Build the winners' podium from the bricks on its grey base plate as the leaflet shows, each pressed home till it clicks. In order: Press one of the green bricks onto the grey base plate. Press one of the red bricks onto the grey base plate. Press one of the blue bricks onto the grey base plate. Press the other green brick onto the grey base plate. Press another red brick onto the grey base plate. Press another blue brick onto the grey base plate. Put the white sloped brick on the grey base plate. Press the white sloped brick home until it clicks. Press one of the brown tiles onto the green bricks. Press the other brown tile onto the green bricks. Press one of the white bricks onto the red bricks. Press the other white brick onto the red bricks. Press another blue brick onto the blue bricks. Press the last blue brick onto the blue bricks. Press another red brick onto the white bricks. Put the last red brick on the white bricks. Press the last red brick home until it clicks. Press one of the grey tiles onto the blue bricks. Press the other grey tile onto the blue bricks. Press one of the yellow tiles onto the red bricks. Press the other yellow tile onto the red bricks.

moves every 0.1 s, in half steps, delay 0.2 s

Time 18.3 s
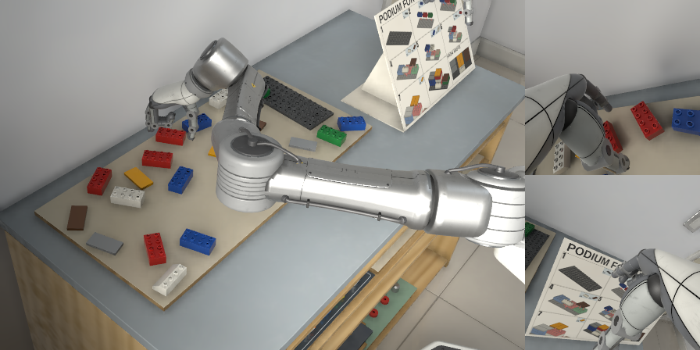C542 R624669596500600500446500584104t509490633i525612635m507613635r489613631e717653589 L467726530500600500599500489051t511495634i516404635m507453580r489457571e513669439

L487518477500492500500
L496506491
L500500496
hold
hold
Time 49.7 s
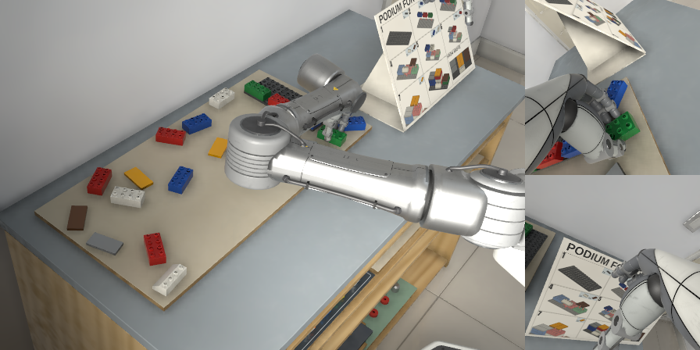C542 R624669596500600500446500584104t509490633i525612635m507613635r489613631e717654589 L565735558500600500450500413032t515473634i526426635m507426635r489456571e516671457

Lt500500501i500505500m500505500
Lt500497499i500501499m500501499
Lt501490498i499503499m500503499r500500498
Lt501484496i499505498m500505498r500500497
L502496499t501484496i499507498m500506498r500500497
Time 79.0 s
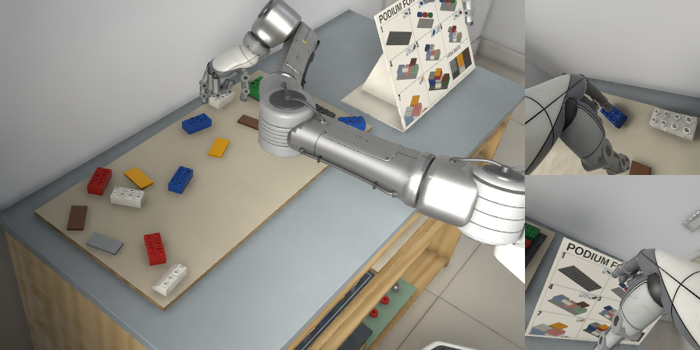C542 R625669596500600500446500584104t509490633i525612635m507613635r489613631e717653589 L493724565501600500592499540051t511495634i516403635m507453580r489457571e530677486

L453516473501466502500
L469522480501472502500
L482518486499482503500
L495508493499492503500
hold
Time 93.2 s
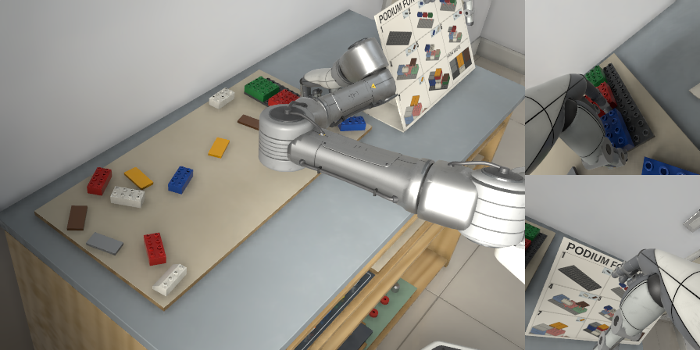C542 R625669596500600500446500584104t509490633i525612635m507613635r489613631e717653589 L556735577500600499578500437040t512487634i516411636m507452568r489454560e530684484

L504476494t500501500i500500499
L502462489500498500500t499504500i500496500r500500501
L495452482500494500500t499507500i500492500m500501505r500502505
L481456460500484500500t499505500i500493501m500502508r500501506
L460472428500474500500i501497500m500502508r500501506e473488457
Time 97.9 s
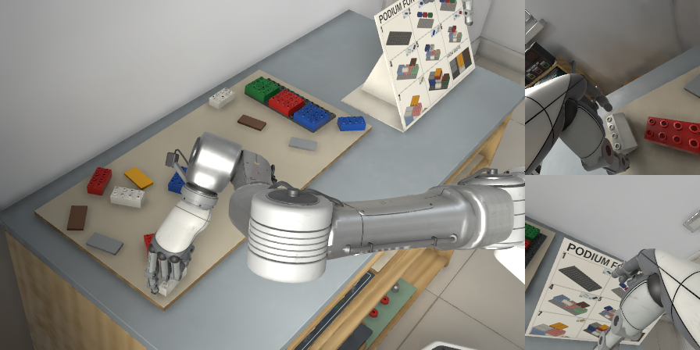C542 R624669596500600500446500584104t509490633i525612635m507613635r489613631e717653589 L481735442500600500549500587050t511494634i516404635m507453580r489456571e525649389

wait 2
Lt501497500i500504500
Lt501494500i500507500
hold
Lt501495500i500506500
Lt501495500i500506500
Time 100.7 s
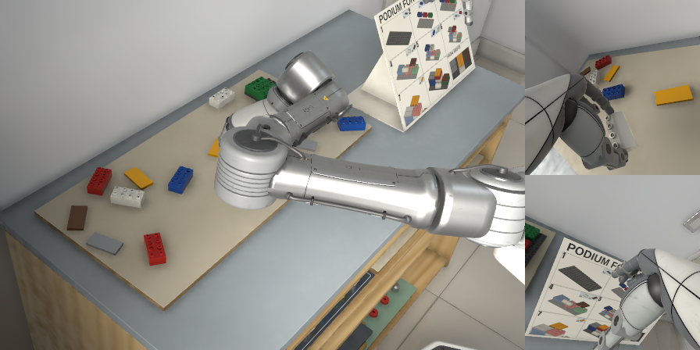C542 R624669596500600500446500584104t509490633i525612635m507613635r489613631e717654589 L516723525500600499600500510039t512487634i517413635m507452568r489454560e513664441

L550498616503538501500t501484498
L550498616503536501500t501484498e524512591
L550498616502536499500t501484498e526508586
L550498616504538499500t501484498e530508585
Re498504501 L548500616504538500500t501484499e536510585
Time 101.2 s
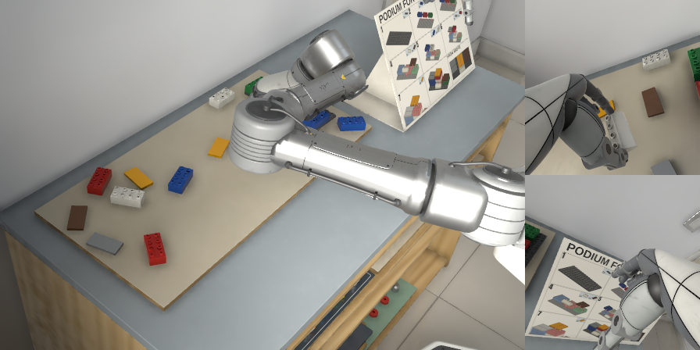C542 R624669596500600500446500584104t509490633i525612635m507613635r489613631e717653589 L528722554500600498598500479039t512487634i517413635m507452568r489454560e519667466

L548500616504538500500t501484499e541510581
L547502613503536501500t501484498e542510578
L543498603504534500500t501483498
L537504586504530500500t501483498
L527512567504522499500t501484498
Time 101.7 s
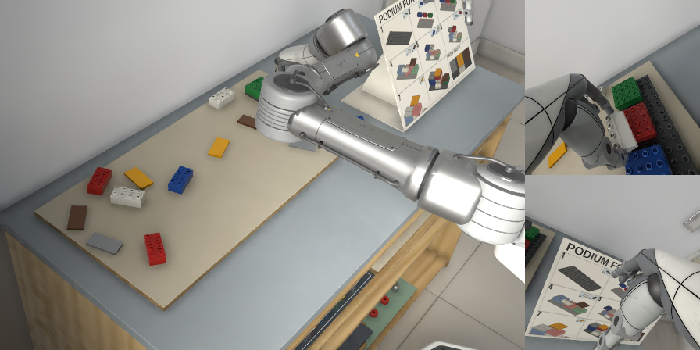C542 R625669596500600500446500584104t509490633i525612635m507613635r489613631e717653589 L542723585500600498585499447039t512487634i517413635m507452568r489454560e531668488

L518518547504516499500t501484498
L507512523504510500500t501484498
Lt501484498
Lt501484498
Lt501484498
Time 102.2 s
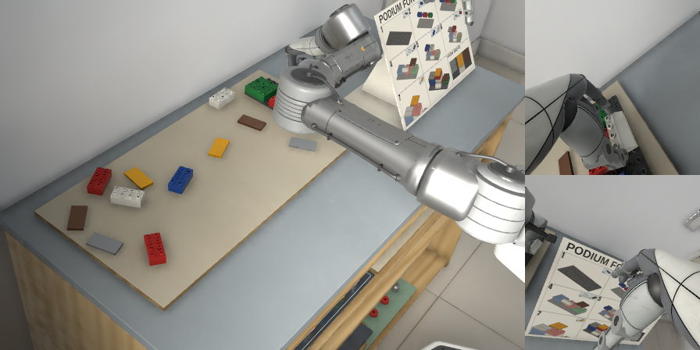C542 R625669596500600500446500584104t509490633i525612635m507613635r489613631e717653589 L546726597500600500577500436039t512487634i517413635m507452568r489454560e536671495

Lt501484498
L499500498t501484498
L497500497t501484499
L496500495t501484499
Lt501484498
Lt501483498
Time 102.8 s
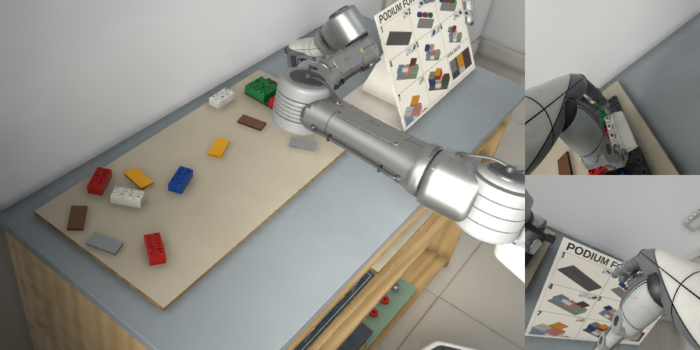C542 R625669596500600500446500584104t509490633i525612635m507613635r489613631e717653589 L546726597500600500577500436039t512487634i517413635m507452568r489454560e536671494

Lt501483498
Lt501484498
L499506496t501484498
L500524494498498501500t501484498
L499532492496496501500t501484498
L498526490t501484498
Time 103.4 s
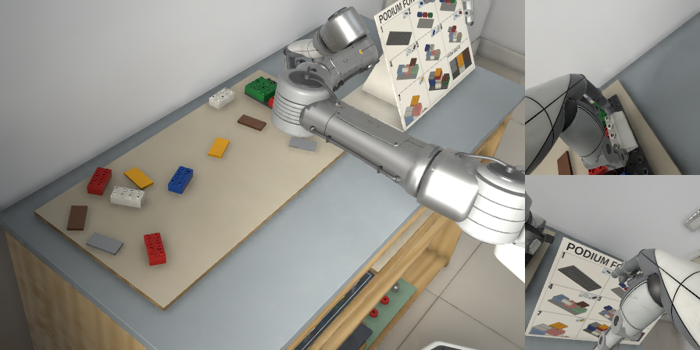C542 R625669596500600500446500584104t509490633i525612635m507613635r489613631e717653589 L546730596499600499577500437039t512487634i517413635m507452568r489454560e536673494

L500514489t501484498
L500506494t501484498
L497502499t501484499
Lt501483499
L496502500t501483499
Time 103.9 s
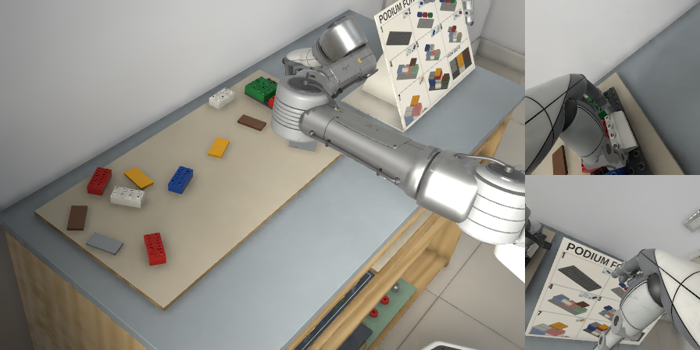C542 R625669596500600500446500584104t509490633i525612635m507613635r489613631e717653589 L545733595499600499578500437039t512488634i517413635m507452568r489454560e536675494

L494502502
hold
L499500496t502483499i500514499e503498501
L500500496e501496502
L500502496t502482498
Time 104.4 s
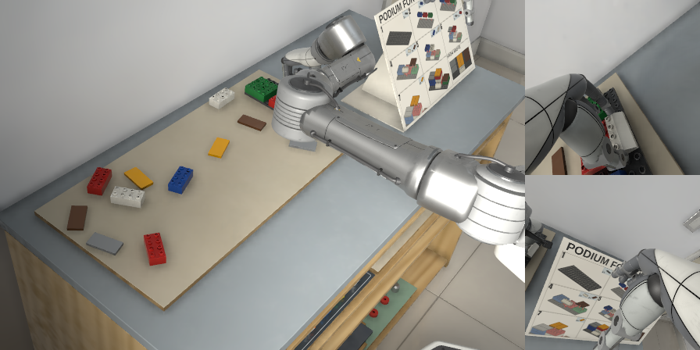C542 R625669596500600500446500584104t509490633i525612635m507613635r489613631e717653589 L545733595499600498578500437040t512488634i517414635m507452568r489454560e536675494

L500504496
L501506497
hold
L500508496500500500500
hold
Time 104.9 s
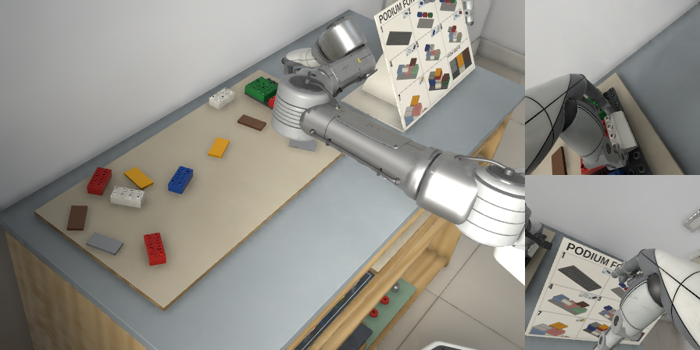C542 R625669596500600500446500584104t509490633i525612635m507613635r489613631e717654589 L545733595499600499578500437039t512487634i516413635m507452568r489454560e536674494

hold
L499516498
L499524498t502474496i502525495m500500501r500500501
L499528496t504465493i504533492
L500526496t504464492i504533492
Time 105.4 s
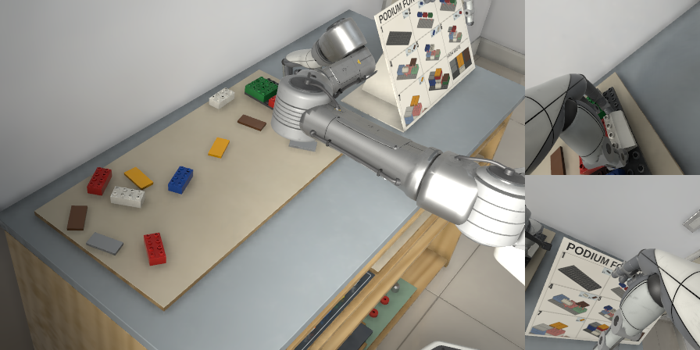C542 R625669596500600500446500584104t509490633i525612635m507613635r489613631e717654589 L545734595499600499578500437039t512487634i516414635m507451568r489454560e536676494

L500526496t504464492
Lt503465493i504533492m500500499r500500499
Lt503465493
Lt503465493
L501524497t502473496i502526495
L501512497t500491499i500509499
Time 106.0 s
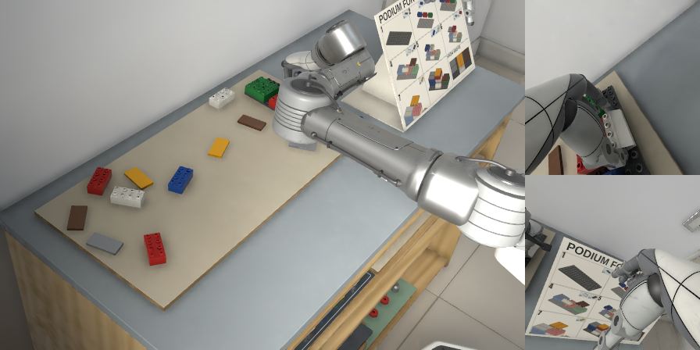C542 R625669596500600500446500584104t509490633i525612635m507613635r489613631e717654589 L545735595499600499578500438038t512487634i517414635m507452568r489454560e536676494

L501500497t500501500i500499500
L499496498
L500494496i500499500
L502480495t500499500i500499500
L501468497t500502500i500497500
L501460497t499506500i500493500m500501504r500501503
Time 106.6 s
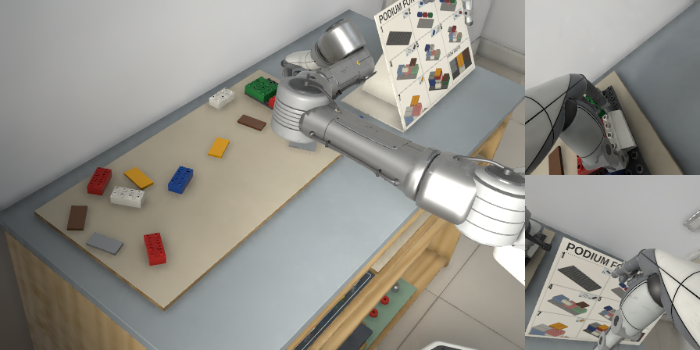C542 R625669596500600500446500584104t509490633i525612635m507613635r489613631e717654589 L545733595499600499578500437042t512489634i517411635m507452568r489454560e536675494

L501462497i500492500m500501506r500501506
L499476498i500495500m500500506r500501507
Lt500501500m500500507r500501506
Lm500500506r500501505
Lm500501505r500501504
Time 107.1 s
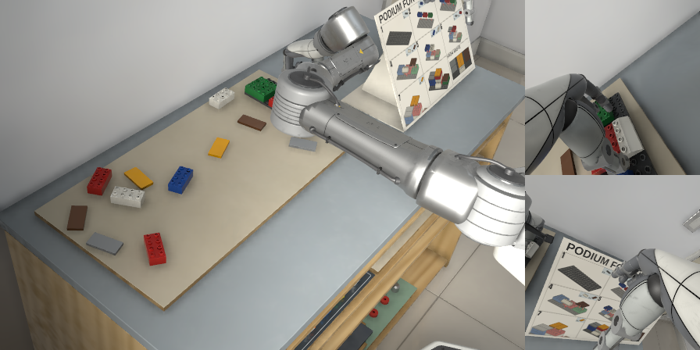C542 R625669596500600500446500584104t509490633i525612635m507613635r489613631e717654589 L545726595499600499578500437051t511495634i517404635m507452574r489455566e536672494

hold
hold
Lm500500501
L501498497i499500500
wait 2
L499500492502502499500t500498500i500503500e497498497
L495500487503506497500t501495500i500507500
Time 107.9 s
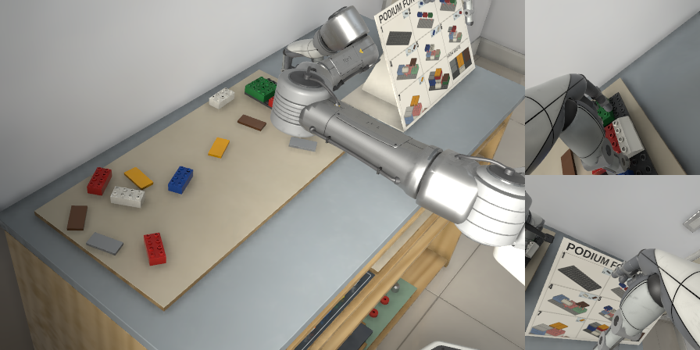C542 R625669596500600500446500584104t509490633i525612635m507613635r489613631e717654589 L545727595499600499578500437050t511495634i516404635m507453580r489456571e536672494

L496500489t501491500i500510500
Lt501489500i500511500
Lt502489500i500511500
Lt501491500i500511500
Lt501492500i500511500
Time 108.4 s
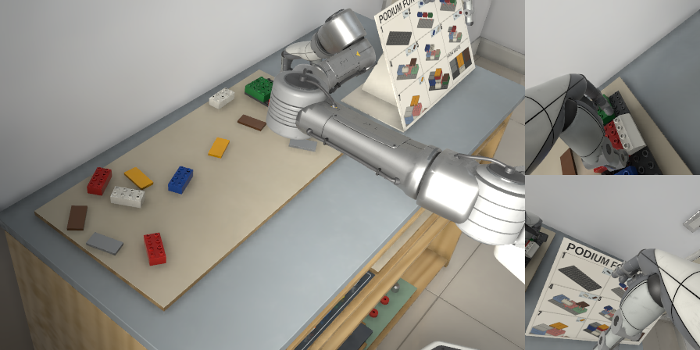C542 R625669596500600500446500584104t509490633i525612635m507613635r489613631e717653589 L545727594500600500576500435032t513483634i516417635m507453580r489456571e534671492

Lt501493500i500511500
Lt501493500i500505500
Lt501492500i500505500
Lt500499500i501504499
Lt500489497i502515496m500500498r500500498
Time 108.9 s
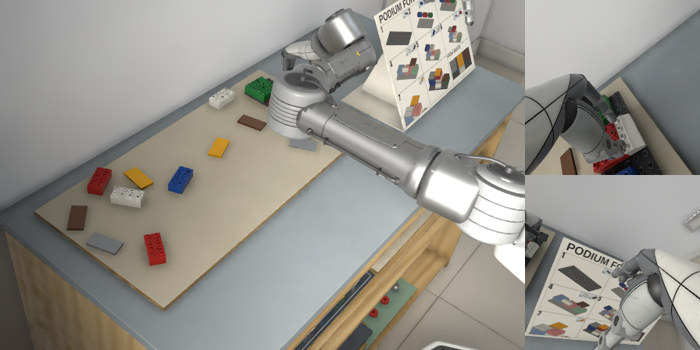C542 R625669596500600500446500584104t509490633i525612635m507613635r489613631e717653589 L545727594500600500576500435014t515472634i516429635m507453580r489456571e534671492

Lt500500501i500501500m500499500r500501500
Lt500498501
Lt499502501m500500501r500500501
Lt501489497i502509497m500501498r500499499
Lt500499500i500499500m500501500r500499500
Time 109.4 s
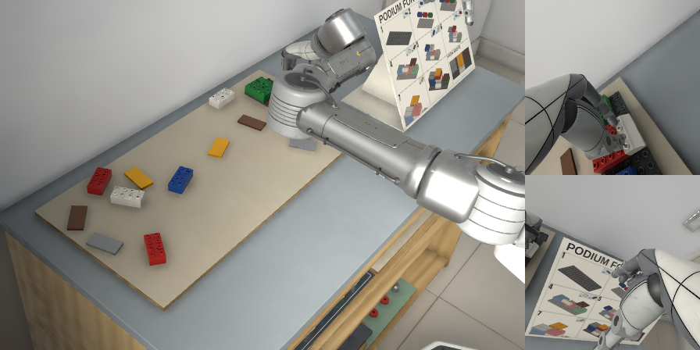C542 R625669596500600500446500584104t509490633i525612635m507613635r489613631e717653589 L545727594500600500576500435009t515468634i517434635m507452580r489457571e534671492

L501500497t500501501r500500501
L501506497
L501512497
L500510496
L499502492500498500500
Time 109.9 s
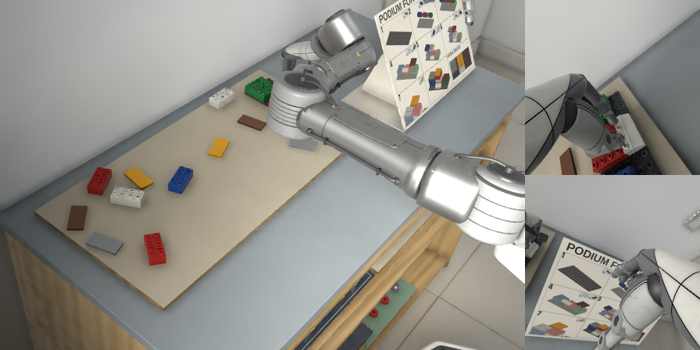C542 R625669596500600500446500584104t509490633i525612635m507613635r489613631e717653589 L545728594500600500576500435008t516467634i517433635m507453580r489456572e534672492

L498498494
hold
L498500501
L496500501
L496498501
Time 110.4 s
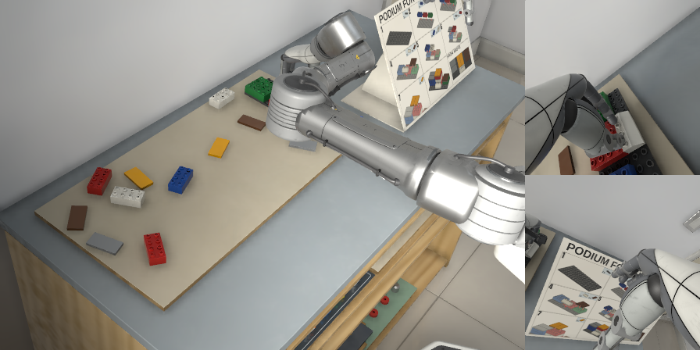C542 R625669596500600500446500584104t509490633i525612635m507613635r489613631e717653589 L544729593500600500577500436008t516467635i517433635m507453580r489456572e534673491

hold
hold
L502498495
L502500495
L503502497
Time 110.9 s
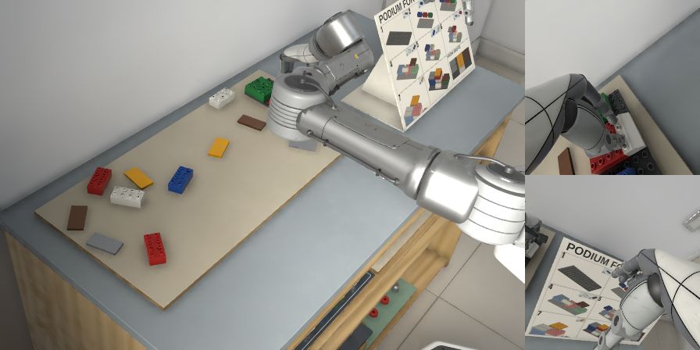C542 R625669596500600500446500584104t509490633i525612635m507613635r489613631e717653589 L544729594500600500577500436008t516467635i517433635m507453580r489456572e534673492

L501508497
L501516497
L501526497
L499530498
L499532498
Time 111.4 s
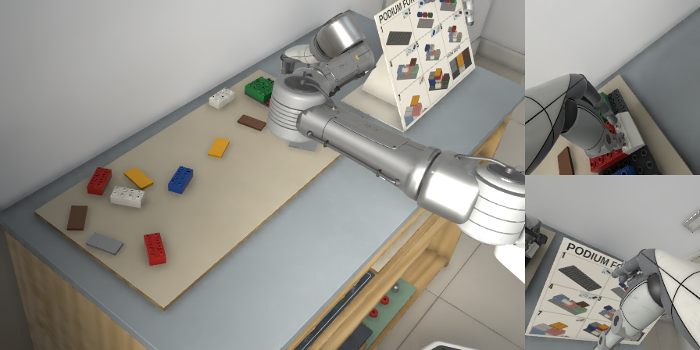C542 R625669596500600500446500584104t509490633i525612635m507613635r489613631e717653589 L544730594500600500577500436008t516467634i517433635m507453580r489456572e534674492

hold
hold
L499502498t499505500i499495500
L499476498t499506500e500482500
L499472498t499507500e499480503
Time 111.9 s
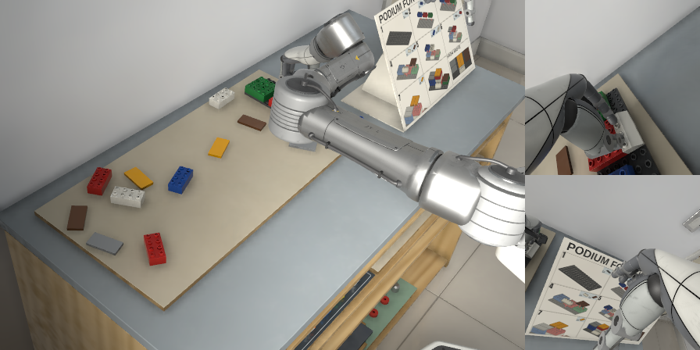C542 R625669596500600500446500584104t509490633i525612635m507613635r489613631e717654589 L545730593502600500577499436007t516466634i517432635m507453580r489456572e534674492

L502478495t500502500
Lt500499500
hold
L499498498
L499480498
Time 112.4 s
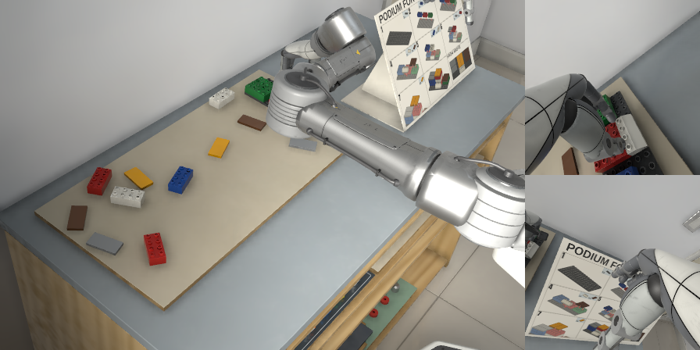C542 R625669596500600500446500584104t509490633i525612635m507613635r489613631e717654589 L544726593500600500577500436015t515471634i516428635m507453580r489456572e534671491

L501464497e501478502
L501472497
L501488497
hold
hold
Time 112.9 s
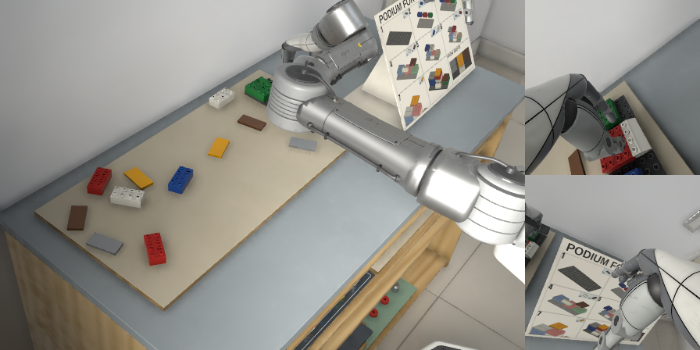C542 R625669596500600500446500584104t509490633i525612635m507613635r489613631e717653589 L544721593500600500577500436014t515471634i516428635m507453580r489456572e534667491

hold
L501498497t501493500i500491501m499498504r500500501
Lt505470496i500462497m498488534r499500519
Lt511445484i508432482m496442555r497475549
Lt513436469i511433472m497395531r493420551
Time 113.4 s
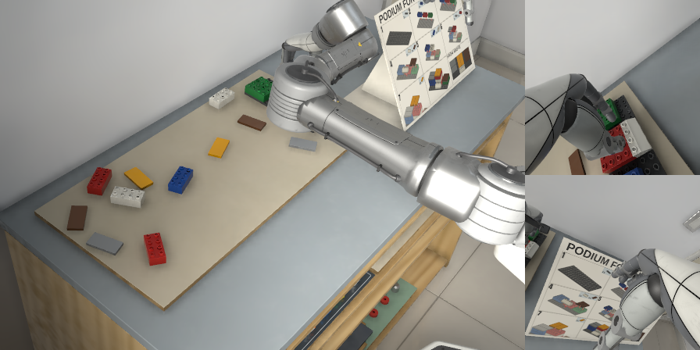C542 R625669596500600500446500584104t509490633i525612635m507613635r489613631e717653589 L544721594500600500577500436012t516462634i516415636m506452590r489458576e534667491

Lt511452470i509462479m500395494r493392514
Lt506475480i506486489r495414484
Lt501496497i503493493m502488491r499470486
Lt499503502i498506506m500507505r500497498
Lt498514502i491539525m499553522r501523513
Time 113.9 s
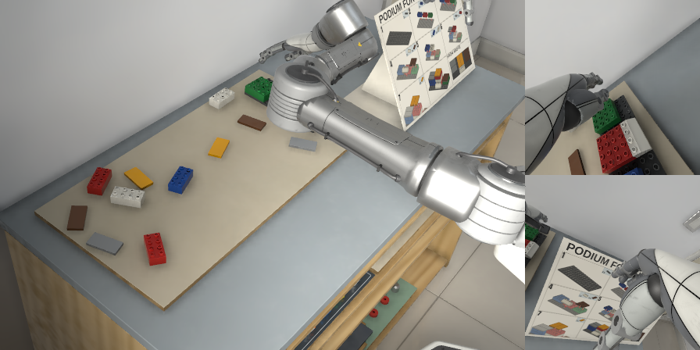C542 R625669596500600500446500584104t509490633i525612635m507613635r489613631e717653589 L544721594500600500577500436038t530398604i528348608m505340616r482350612e534667491

Lt496529494i490576530m500596499r504575511
Lt494545484i495581517m502598465r507600474
Lt495541484i500563501m503559446r506577447
Lt498524484i501531497r504531453
Lt499511496
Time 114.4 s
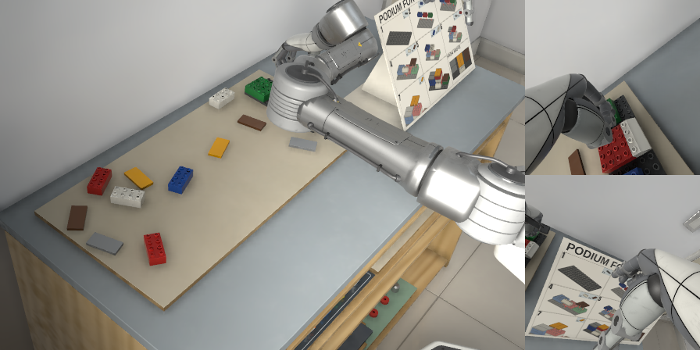C542 R625669596500600500446500584104t509490633i525612635m507613635r489613631e717653589 L544721594500600500577500436000t524442594i518434638m506450595r488453595e534667491

Lt500503498i500502500m500501496r500500493
L499500498t500502499i500504499
L493510503
L486522508
L485526510
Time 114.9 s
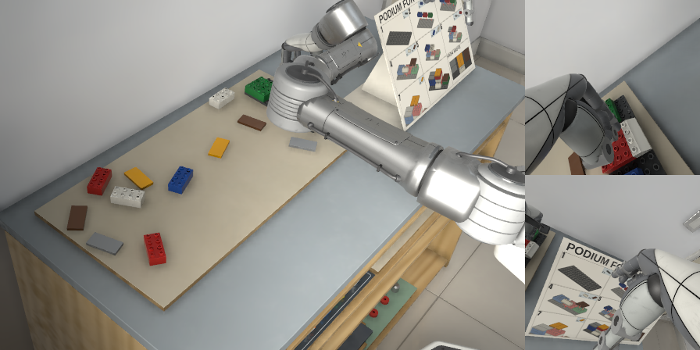C542 R625669596500600500446500584104t509490633i525612635m507613635r489613631e717653589 L544722594500600500577500436000t522452587i518447635m507453580r489457572e534668492

L484524508501500502500
L489520504
L497516499
L501516497
L501518497
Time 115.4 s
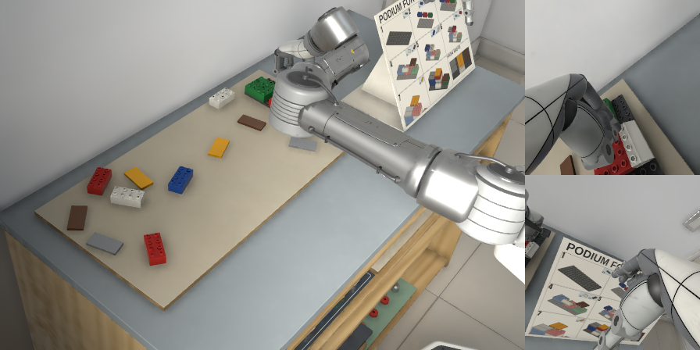C542 R625669596500600500446500584104t509490633i525612635m507613635r489613631e717653589 L540729596500600500577500436000t522453587i518448635m507453580r489457572e535672493

L501524497
L501534497
L503532497
hold
hold
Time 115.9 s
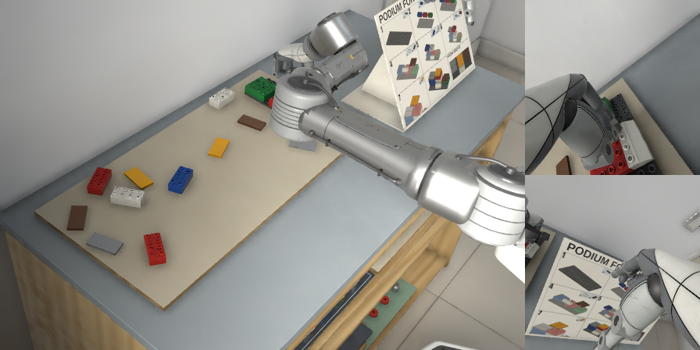C542 R625669596500600500446500584104t509490633i525612635m507613635r489613631e717653589 L540730597499600502577502436000t522453587i519450634m507453580r489457572e535674493

L505502496e503492503
L505476496i500497501
L503472497
Li500499500
Li500501500
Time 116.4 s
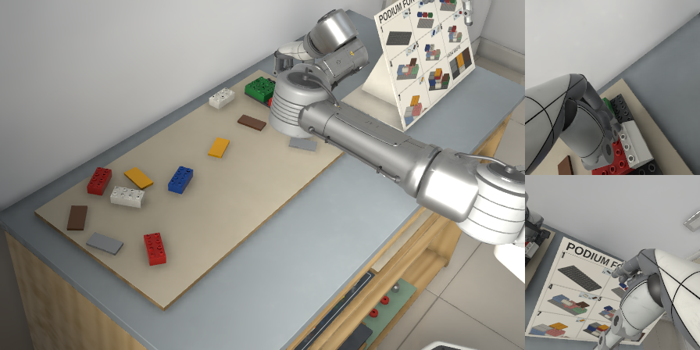C542 R625670596500600500446500584104t509490633i525612635m507613635r489613631e717653589 L540727597500600500577500436000t522453587i519447635m507453580r489457572e535671493

L499496496
hold
hold
L501478497
L501462497
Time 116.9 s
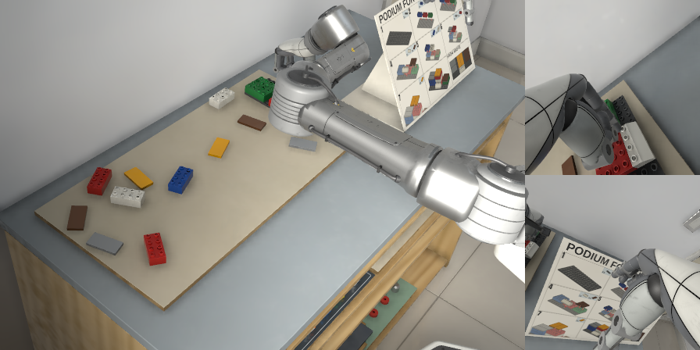C542 R625669596500600500446500584104t509490633i525612635m507613635r489613631e717653589 L540727596500600500577500436000t522453587i519448635m507453580r489457572e535670493

L501470497
hold
L499498498
hold
hold
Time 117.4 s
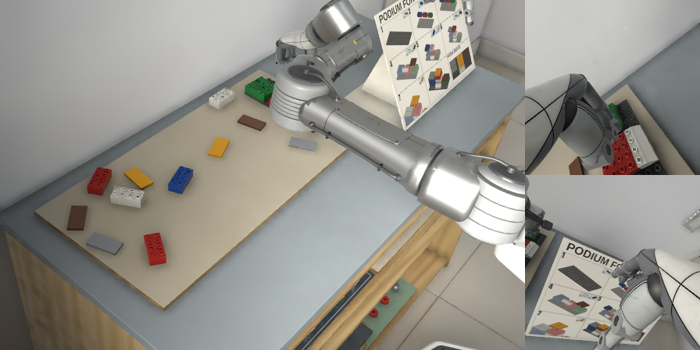C542 R625669596500600500446500584104t509490633i525612635m507613635r489613631e717653589 L540722596500600500577500436000t522453587i519448635m507453580r489457572e535668493

Lt499499508i498491502
Lt496508531i497471505
Lt490533545i497453502
Lt488552537i499455499
Lt491546516i501467495
Lt496528501
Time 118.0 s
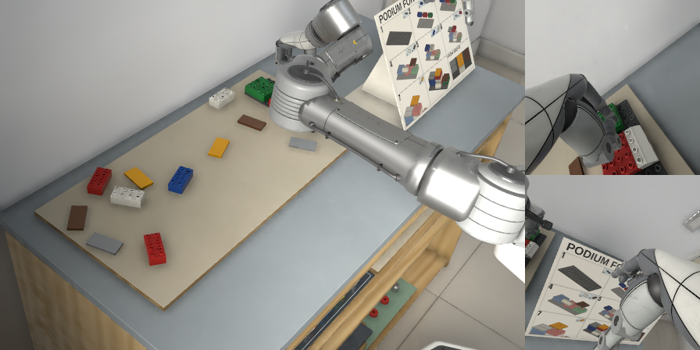C542 R625669596500600500446500584104t509490633i525612635m507613635r489613631e717653589 L540722596500600500577500436021t516470627i516412639m507453580r489457572e535668493

Lt498512498
hold
hold
L517500489500502500500t500499500i499506501
L532502482t501495500i500510501
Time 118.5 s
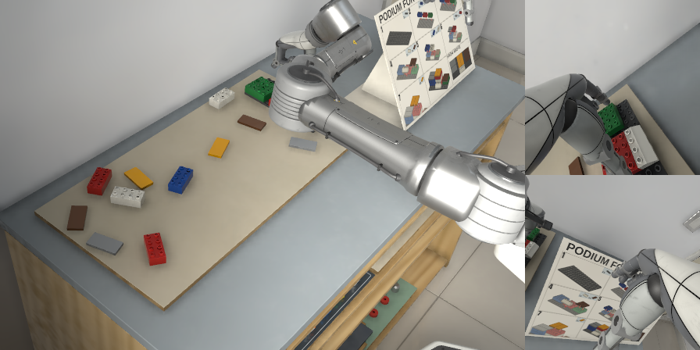C542 R625669596500600500446500584104t509490633i525612635m507613635r489613631e717653589 L540722596500600500577500436073t509510633i517388634m507453580r489457572e535668493

L524500484t501492501i499512501
Lt502490500i500511500
Lt502490500i500511500
Lt502490500i500511500
Lt502490500i500511500
